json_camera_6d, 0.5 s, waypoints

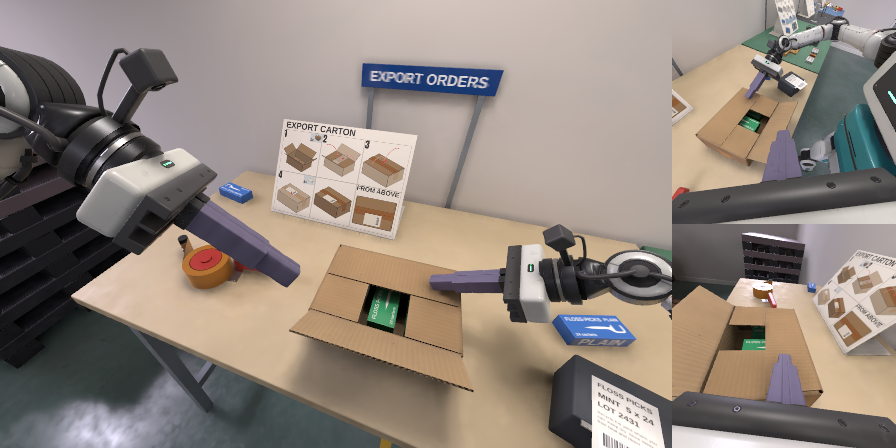R 196 112 510, -73 17 67, 50 -53 68, 0. L -56 52 296, 73 59 36, 15 38 -91, 0. Base. Head 4 38. Camera 1372, 0 -79 -61
{"right": {"position": [0.196, 0.112, 0.510], "rotation": [-0.471, -0.828, -0.304, 0.501, -0.534, 0.681], "gripper": 0.000}, "left": {"position": [-0.056, 0.052, 0.296], "rotation": [0.672, -0.717, -0.187, 0.150, 0.379, -0.913], "gripper": 0.000}, "base": [0.000, 0.000, 0.000], "head": [0.068, 0.662]}

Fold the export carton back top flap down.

{"right": {"position": [0.198, 0.119, 0.514], "rotation": [-0.479, -0.828, -0.293, 0.500, -0.531, 0.684], "gripper": 0.000}, "left": {"position": [-0.106, 0.144, 0.342], "rotation": [0.645, -0.612, -0.457, 0.023, 0.614, -0.789], "gripper": 0.000}, "base": [0.000, 0.000, 0.000], "head": [0.068, 0.659]}
